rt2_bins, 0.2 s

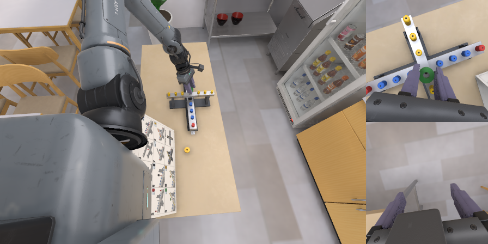R 520 -214 964, 21 0 -98, 0 -100 0, 94. L 256 584 1009, 30 -18 -94, -51 -86 0, 31. Base. Head 85 65. Camera 165 61 1692, 4 43 -90, 100 -9 0

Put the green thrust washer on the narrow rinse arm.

0 128 128 128 128 128 128 0 128 127 112 129 128 128 255 128 128 128 128 128
